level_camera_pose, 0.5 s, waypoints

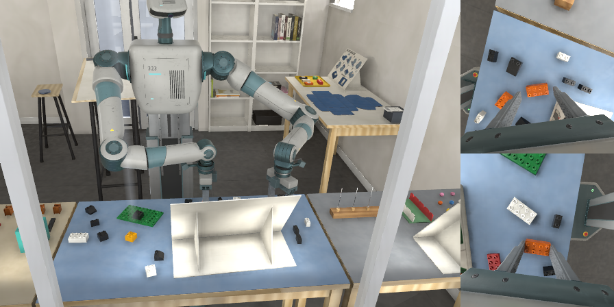R -74 914 1317, 0 100 0, -6 0 100, 63. L 222 883 1254, 0 100 0, 57 0 -82, 84. Base. Camera 934, 1 45 89, 100 -3 0
R482729579500600500494500600063 L555721563500600500557500418084 B500500500

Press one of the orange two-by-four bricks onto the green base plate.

R464716576500600500504500600053
